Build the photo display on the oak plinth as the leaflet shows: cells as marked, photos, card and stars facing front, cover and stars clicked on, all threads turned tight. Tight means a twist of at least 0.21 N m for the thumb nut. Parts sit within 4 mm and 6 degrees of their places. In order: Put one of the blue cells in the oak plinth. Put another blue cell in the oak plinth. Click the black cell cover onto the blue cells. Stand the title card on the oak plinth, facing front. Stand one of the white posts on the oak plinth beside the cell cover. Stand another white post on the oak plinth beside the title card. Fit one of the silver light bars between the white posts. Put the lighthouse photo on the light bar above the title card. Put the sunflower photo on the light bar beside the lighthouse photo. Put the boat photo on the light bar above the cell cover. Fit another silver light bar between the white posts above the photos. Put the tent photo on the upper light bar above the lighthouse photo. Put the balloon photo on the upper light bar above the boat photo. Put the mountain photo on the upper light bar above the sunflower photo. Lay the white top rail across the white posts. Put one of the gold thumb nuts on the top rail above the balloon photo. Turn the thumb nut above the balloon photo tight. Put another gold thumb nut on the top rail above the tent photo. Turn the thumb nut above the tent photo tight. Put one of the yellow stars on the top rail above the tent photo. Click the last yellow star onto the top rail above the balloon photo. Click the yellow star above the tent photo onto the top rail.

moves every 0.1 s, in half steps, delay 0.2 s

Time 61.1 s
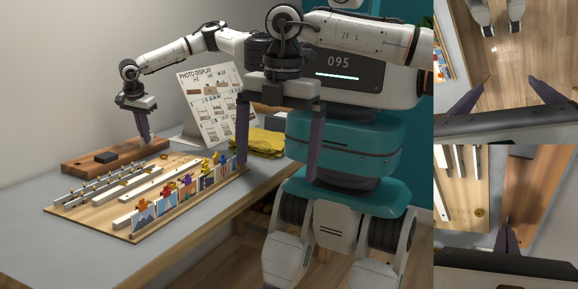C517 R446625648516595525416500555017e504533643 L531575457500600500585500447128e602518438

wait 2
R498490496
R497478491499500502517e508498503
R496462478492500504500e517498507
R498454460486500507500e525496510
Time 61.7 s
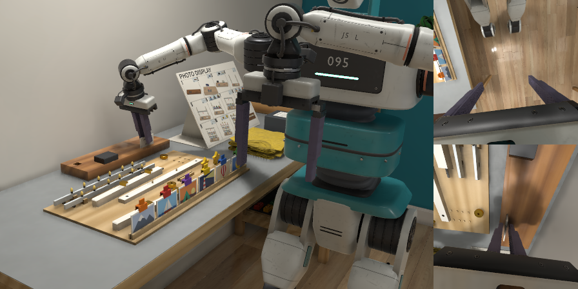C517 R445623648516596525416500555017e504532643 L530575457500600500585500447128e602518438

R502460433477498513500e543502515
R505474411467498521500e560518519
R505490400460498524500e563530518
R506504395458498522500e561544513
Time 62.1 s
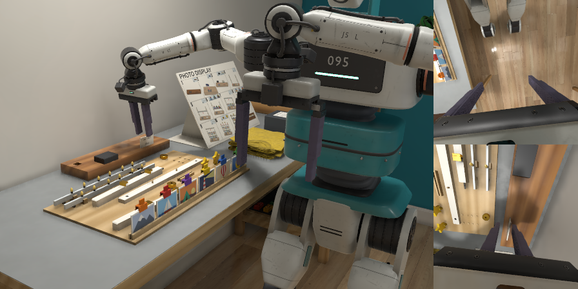C517 R445615636507599511416500554034e514533646 L530575457500600500585500447128e602518438

R506512405462498520500
R504510418468498519500e543518505
R505510421468498519500e527446504 Le500502500
R506510412464498521500e507396497
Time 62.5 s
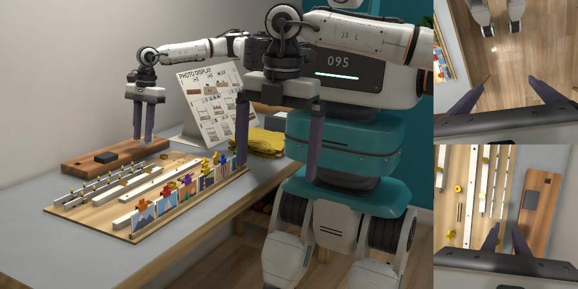C517 R446615615490598483415501552034e525540648 L530575457500600500585500447128e602518438

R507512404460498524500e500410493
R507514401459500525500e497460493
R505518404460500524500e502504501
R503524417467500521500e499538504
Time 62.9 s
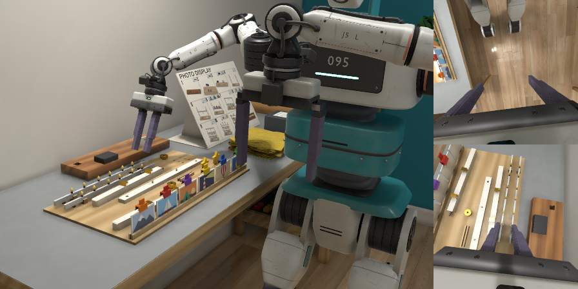C517 R448618595476587457414501551034e526523647 L531575457500600500585500447128e602519438

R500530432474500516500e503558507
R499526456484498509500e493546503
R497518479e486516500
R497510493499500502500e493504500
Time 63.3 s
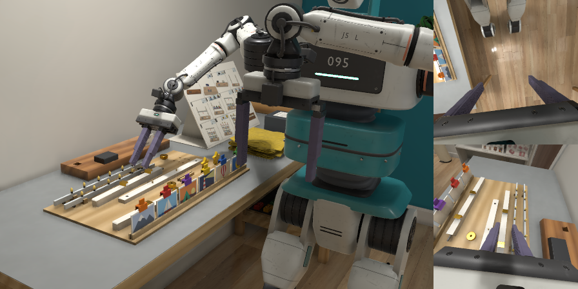C517 R448623579465572440414500551034e526531648 L530575457500600500585500447128e602518438

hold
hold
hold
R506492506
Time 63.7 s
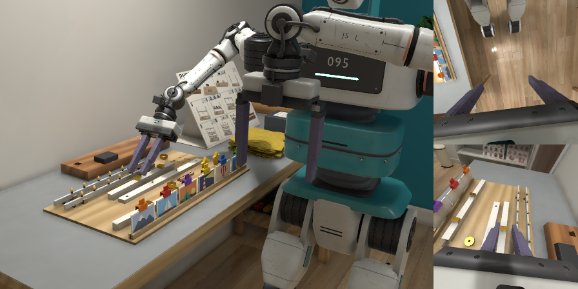C517 R447625576464570438414500550034e524533648 L531575457500600500585500447128e602519438

R513484516500500500496e514476500
R525482531e514454497
R531486543e507436493
R529500543e498448492
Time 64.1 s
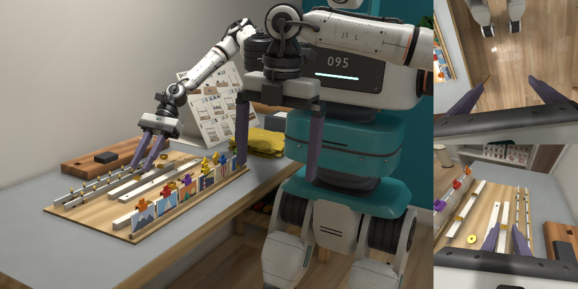C517 R450622580464570438414500551030e527528648 L530575457500600500585500447128e602518438

R523514535e496478495
R512518518e494500498
R503514502e494508501
R498508496e494508501
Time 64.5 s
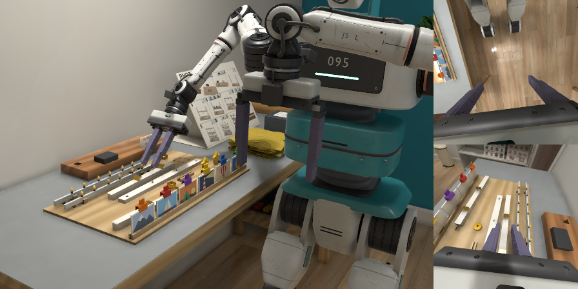C517 R455624587463570438414500551030e526521647 L530575457500600500585500447128e602518438

Re497502501
hold
hold
R498504496
R494510491
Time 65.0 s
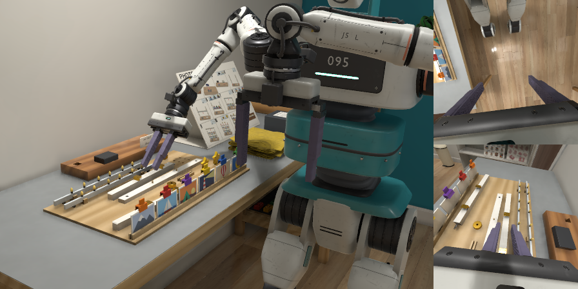C517 R455625587463570438414500550030e526522647 L530575457500600500585500447128e602518438

R490518483
R485524475
R486528474
R489526478
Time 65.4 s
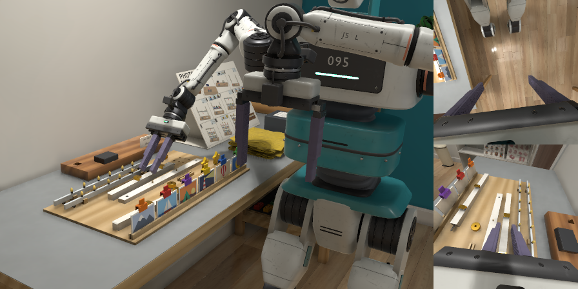C517 R453629583464570438414500550030e522525647 L531575457500600500585500447128e602518438

R490516486
R496508492
hold
hold
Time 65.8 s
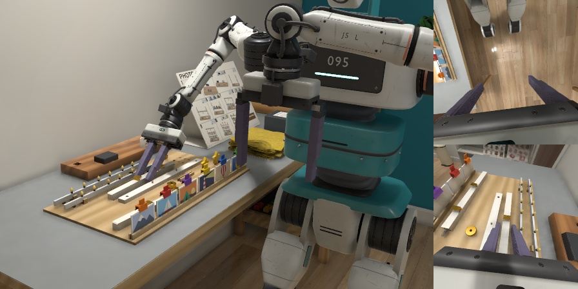C517 R451633580464570438414500550030e518529647 L530575457500600500585500447128e602518438

R500500500500500500470
hold
hold
hold
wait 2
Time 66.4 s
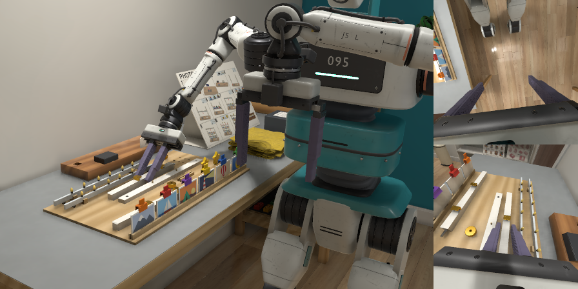C517 R451633580464570438414500550019e518529647 L530575457500600500585500447128e602518438

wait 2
R500494500
R500484500
R497466501502498501500
R493448503505498503500
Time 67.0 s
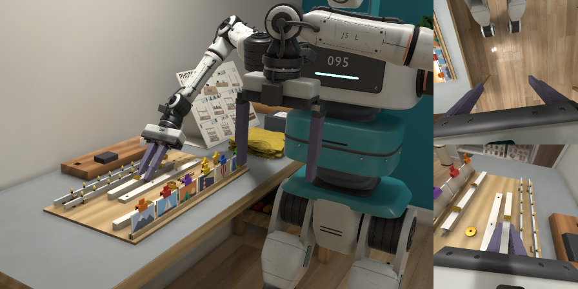C517 R451631580464570438414500550019e518528647 L530575457500600500585500447128e602518438

R484432506513492509500
R471424511526486515500
R458424515538480523500
R449428519544476527500
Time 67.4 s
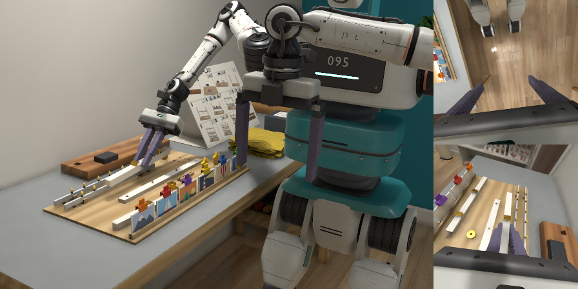C517 R447617581463574445411488544019e517511643 L531575457500600500585500447128e602518438

R445430521550472526500
R446434519549472524500
R461452512535480516500
R476472508519488511500
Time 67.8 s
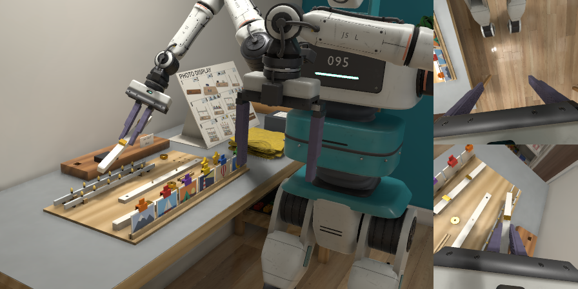C517 R437604585458583463409463520019e511493632 L530575457500600500585500447128e602518438

R484482506513492506500
R487484505511492505500
R487484505511492505500
R487484505514494505500e503490488
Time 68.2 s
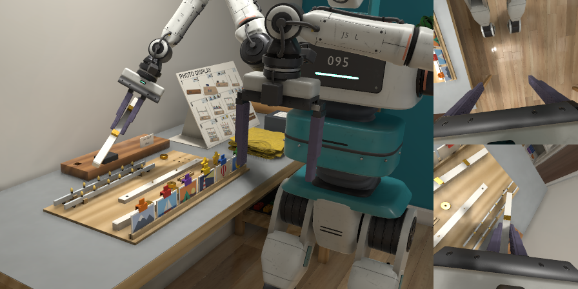C517 R432597587455585473411454504019e507482621 L530575457500600500585500447128e602518438

R489484502512492503500e509500504
R488482504512492503500e517510521
R478470511522488507500e521520533
R463456519534482511500e516516523
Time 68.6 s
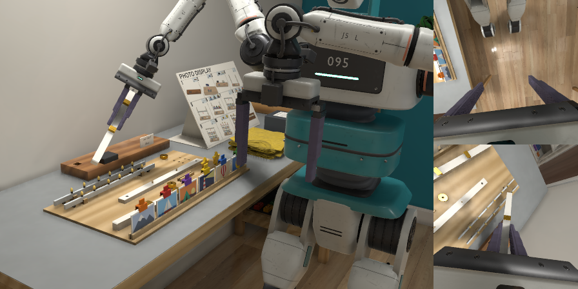C517 R429593588454586478413452493019e509481620 L530575457500600500585500447128e602518438

R452444521542478514500e503502502
R449440519550474512500e490504500
R445440521555470511500e478514504
R443458524558470508500e461526505
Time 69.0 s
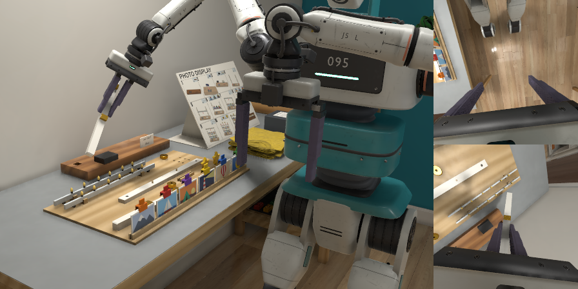C517 R419582592449586497421452463019e510483623 L530575457500600500585500447128e602518438

R443480524558470503500e444534501
R442510521558472500500e429526481
R445536521558472500500e419518459
R453554519552476499500
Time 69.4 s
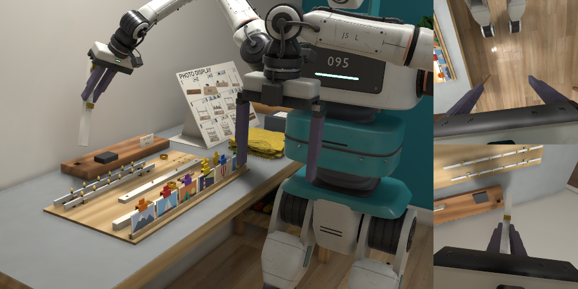C517 R407577597445580522434474429019e498489622 L530575457500600500585500447128e602518438

R464560514540482498500
R479546510523490498500
R492526504510496500500
R500510500503498499500
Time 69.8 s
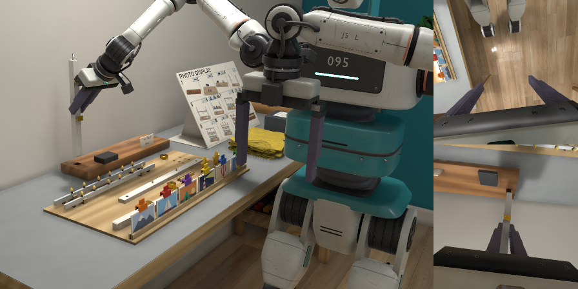C517 R398588600442572538445499417019e483495615 L530575457500600500585500447128e602518438

R503504499
hold
hold
R501504498
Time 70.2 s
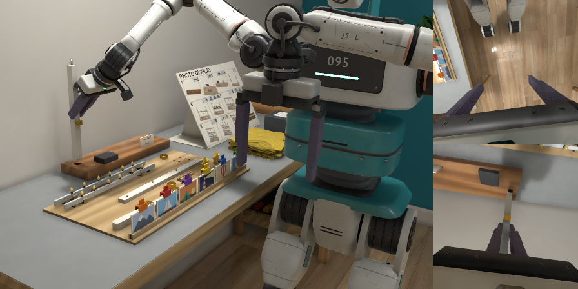C517 R398590600441571538445500416019e482496614 L530575457500600500585500447128e602518438

R499508497
R499514497
R499518497
R498518499
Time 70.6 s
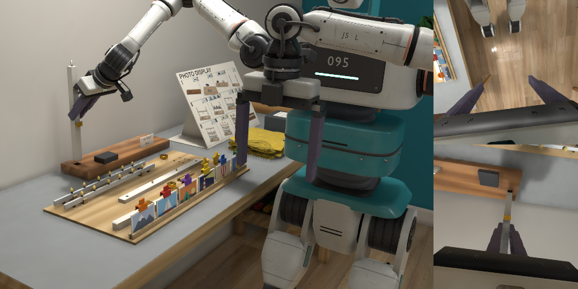C517 R398591600441572538445500416019e482496614 L530575457500600500585500447128e602518438

R500518500
R500522500
R500524500498500499500
R500522500
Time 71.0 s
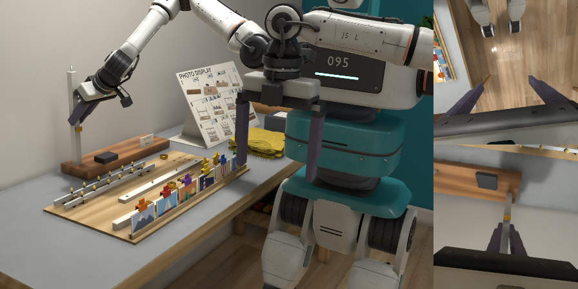C517 R398596600441572538445500416019e479500614 L530575457500600500585500447128e602518438

R500518500499500497500
R500512500
R501506498
R503504499
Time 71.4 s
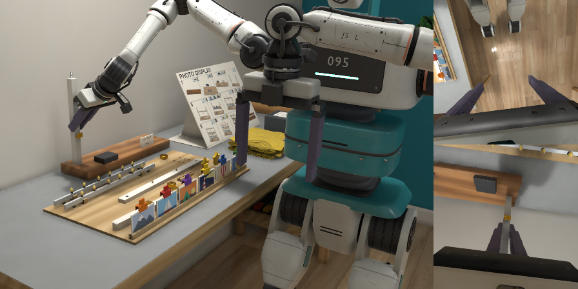C517 R398600600442572538445500416019e478502614 L530575457500600500585500447128e602518438

hold
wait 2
R500504500498500499513
hold
hold
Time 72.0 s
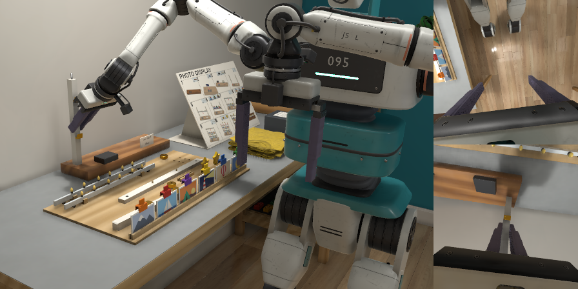C517 R398600600442572538445500416019e478502614 L531575457500600500585500447128e602518438

hold
hold
hold
R500498500
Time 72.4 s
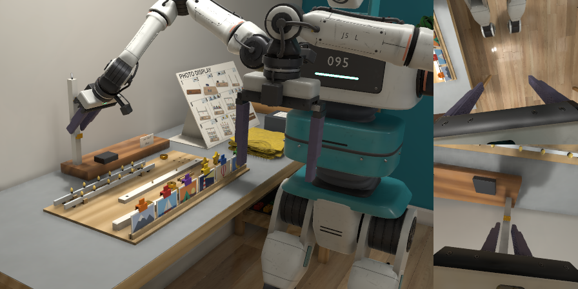C517 R398601600442572537445500416032e478502614 L530575457500600500585500447128e602518438

hold
hold
R508490496
R517478490
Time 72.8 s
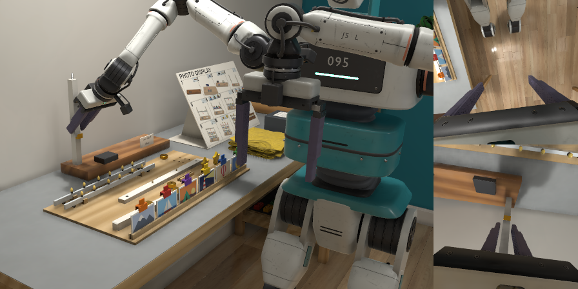C517 R398601600442573537445500416032e478502614 L530575457500600500585500447128e602518438

R530460481
R540446474
R538430475
R529422479501498498495
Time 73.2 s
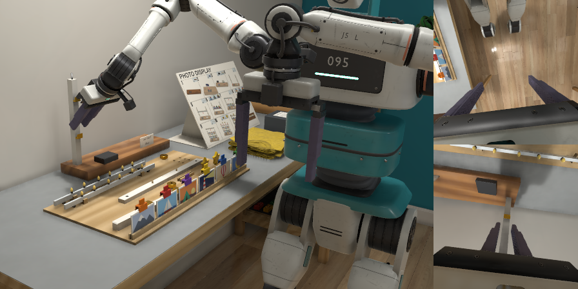C517 R403594597442572537445500416032e482496614 L530575457500600500585500447128e602518438

R521430473501492496500
R515446460498486492500
R518480435498474489500
R524512410497462486500
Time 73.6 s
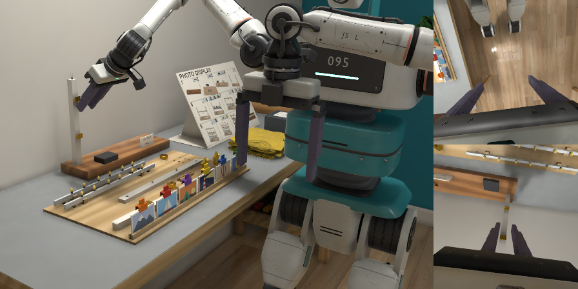C517 R408580592442573536448500415032e489489615 L531575457500600500585500447128e602518438

R529528396496456485500
R528530394496454485500
R531532393496454488500
R531532393494454491500
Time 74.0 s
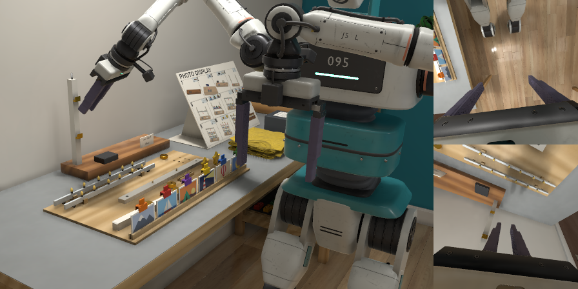C517 R414581571443580516476503403027e488490614 L530575457500600500585500447128e602518438

R530532392494452494500
R530530392495452497500
R531530393493452500500
R531528393492452504500
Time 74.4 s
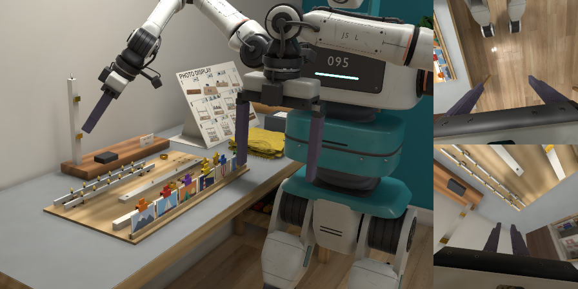C517 R421588547446584494512500401027e480497613 L531575457500600500585500447128e602518438

R532528392491452506500
R532528392490454508500
R531526393490454510500
R531526393491454513500
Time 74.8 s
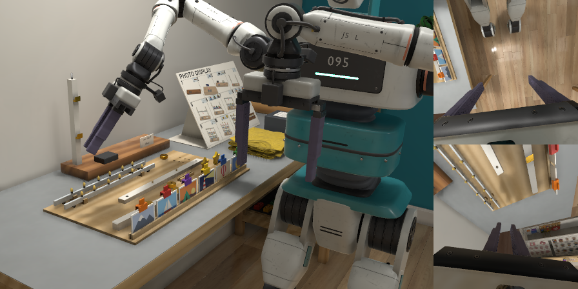C517 R428594523450581470547496412027e471510610 L531575457500600500585500447128e602518438

R529526396492458516500
R527522407490462518500e488680489
R520516431491472513500
R514508451494482508500
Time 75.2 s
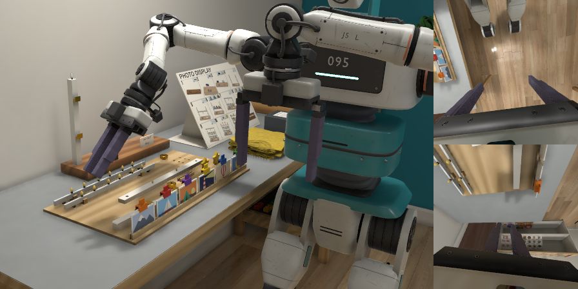C517 R435600500456574450573498432027e465542608 L530575457500600500585500447128e602518438

R508506477498490503500
hold
hold
hold
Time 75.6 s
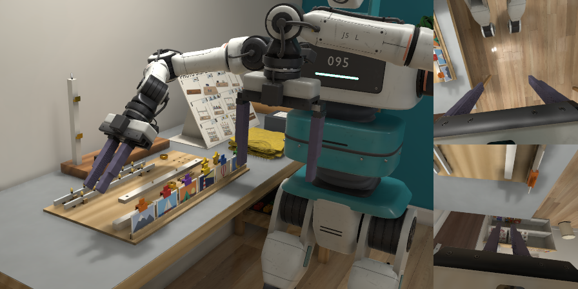C517 R437602491458570442581500442027e465552605 L530575457500600500585500447128e602518438

B499500500
B493500500
B483500500
B472500500
